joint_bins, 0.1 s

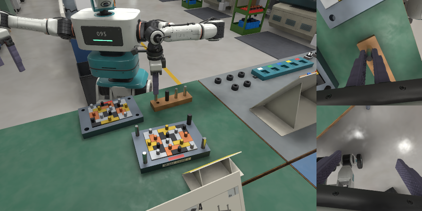R joints 126 73 -95 109 -69 114 -125, 360 -370 219, 0 -1 -100, -26 -97 1, 128. L joints 120 74 -105 134 105 -94 -18, 313 288 102, 0 0 -100, -97 -22 0, 15. Torso joints 312. Base. Camera 1080 416 638, -77 -12 -63, -14 99 -2

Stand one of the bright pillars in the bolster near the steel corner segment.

128 128 128 128 128 128 128 255 126 108 133 122 134 133 141 0 128 128 128 128
